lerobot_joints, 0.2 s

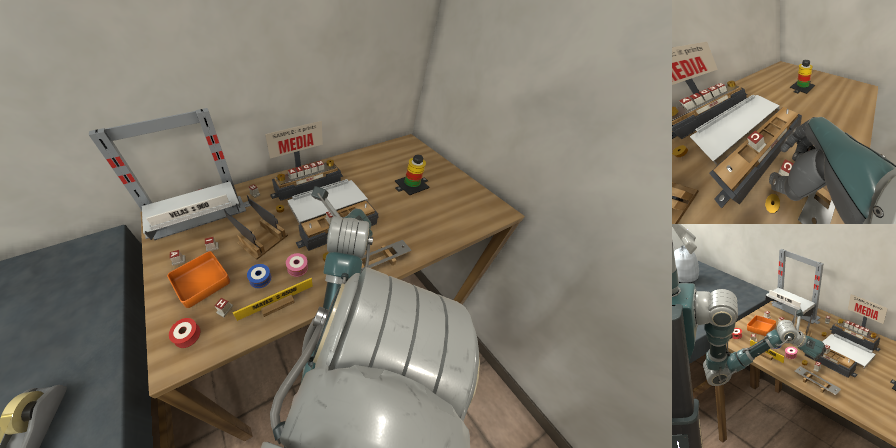R joints 10 -9 76 130 -11 -75 46, 226 -556 895, 51 -24 -83, -45 -89 -2, 22, tips 15 22 124, 15 72 125, 7 44 74, -9 40 66, -21 40 59. Torso joints 724. Base. Head -72 47. Camera 76 -79 1446, 22 -65 -73, -95 -32 0
{"j1.pos": 10.4, "j2.pos": -9.1, "j3.pos": 75.7, "j4.pos": 130.1, "j5.pos": -11.4, "j6.pos": -75.0, "j7.pos": 45.7, "grip.pos": 22, "thumb_x.pos": 15.5, "thumb_y.pos": 21.7, "thumb_z.pos": 124.0, "index_x.pos": 15.4, "index_y.pos": 72.3, "index_z.pos": 125.5, "middle_x.pos": 6.6, "middle_y.pos": 44.0, "middle_z.pos": 74.0, "ring_x.pos": -9.4, "ring_y.pos": 40.1, "ring_z.pos": 65.5, "little_x.pos": -21.1, "little_y.pos": 39.6, "little_z.pos": 59.2, "t1.pos": 724.5, "forward.pos": 0.0, "left.pos": 0.0, "turn_left.pos": 0.0, "pan.pos": -71.5, "tilt.pos": 46.6}

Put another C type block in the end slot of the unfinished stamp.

{"j1.pos": 8.8, "j2.pos": -11.6, "j3.pos": 74.0, "j4.pos": 127.6, "j5.pos": -17.7, "j6.pos": -69.5, "j7.pos": 55.8, "grip.pos": 22, "thumb_x.pos": 15.5, "thumb_y.pos": 21.4, "thumb_z.pos": 124.0, "index_x.pos": 15.4, "index_y.pos": 72.4, "index_z.pos": 125.5, "middle_x.pos": 6.6, "middle_y.pos": 44.0, "middle_z.pos": 74.1, "ring_x.pos": -9.4, "ring_y.pos": 40.2, "ring_z.pos": 65.3, "little_x.pos": -20.9, "little_y.pos": 39.6, "little_z.pos": 59.3, "t1.pos": 723.7, "forward.pos": 0.0, "left.pos": 0.0, "turn_left.pos": 0.0, "pan.pos": -71.5, "tilt.pos": 46.6}
